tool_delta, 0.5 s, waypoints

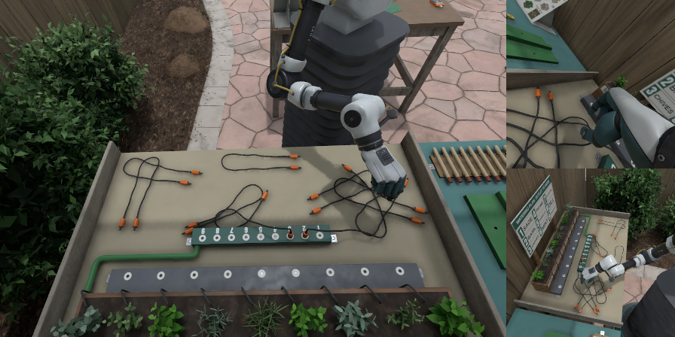R 324 632 343, 8 96 -26, 49 -27 -83, 15, tips 16 26 124, 15 68 125, 7 43 74, -10 40 66, -21 39 60. Base. Camera 758, -4 83 56, 100 4 0

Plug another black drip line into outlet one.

R537522520493496434501t500500500i500500500m500500500r500500500l500500499 B500500500
